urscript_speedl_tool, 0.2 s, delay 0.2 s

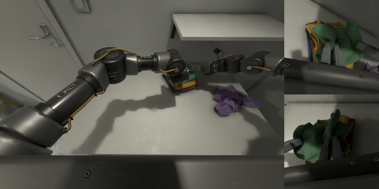R 332 452 524, -60 61 52, 78 29 55, 6. L 218 448 488, 28 61 74, 94 -34 -6, 7. Base. Head 0 54. Camera 574, 0 81 58, 100 0 0

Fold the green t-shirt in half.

speedl(in_tool([0.009, -0.009, -0.014, -0.25, -0.06, 0.19]), a=5) # right
rq_move(241) # right
speedl(in_tool([0.012, 0.005, -0.012, -0.21, -0.32, -0.22]), a=5) # left
rq_move(237) # left
set_base([0.000, 0.000, 0.00])
set_head([0.00, 0.00])
